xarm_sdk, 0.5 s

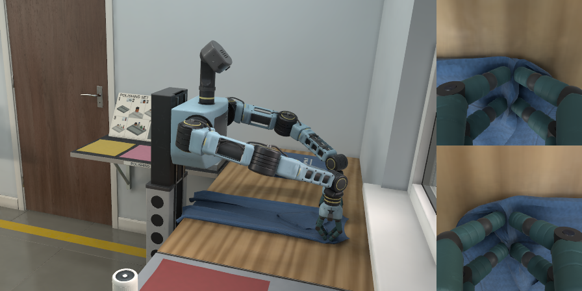R 579 -94 17, 0 0 -100, -100 0 0, 1, tips 19 -11 130, 19 7 129, -19 8 129, -19 -7 129. L 579 117 17, 0 0 -100, 100 0 0, 0, tips 18 11 129, 19 -6 128, -19 -9 129, -19 8 129. Base. Camera 543 -1550 779, -26 92 -30, 96 28 5
right.set_servo_cartesian([578.5, -93.5, 17.0, -179.8, -0.1, -90.2])
right.set_gripper_position(9)
right.move_thumb(18.6, -10.7, 129.6)
right.move_index(18.6, 6.7, 128.6)
right.move_middle(-18.6, 7.5, 129.0)
right.move_ring(-18.6, -7.4, 129.2)
left.set_servo_cartesian([579.2, 117.4, 17.2, -180.0, -0.1, 90.0])
left.set_gripper_position(2)
left.move_thumb(18.3, 10.8, 128.8)
left.move_index(18.6, -5.6, 128.1)
left.move_middle(-18.6, -8.7, 129.0)
left.move_ring(-18.6, 8.5, 128.9)
base.move(0.0, 0.0, 0.0)

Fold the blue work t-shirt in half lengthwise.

right.set_servo_cartesian([572.9, -93.3, 34.3, -179.9, -0.1, -90.2])
right.set_gripper_position(0)
right.move_thumb(18.7, 9.7, 118.3)
right.move_index(18.6, -21.5, 110.5)
right.move_middle(-18.6, -20.7, 109.9)
right.move_ring(-18.6, 21.7, 110.1)
left.set_servo_cartesian([573.7, 117.1, 34.8, -179.9, -0.1, 90.1])
left.set_gripper_position(0)
left.move_thumb(18.2, -8.3, 118.8)
left.move_index(18.6, 20.3, 110.1)
left.move_middle(-18.6, 20.4, 109.9)
left.move_ring(-18.6, -20.6, 110.0)
base.move(-0.2, 0.1, 0.0)
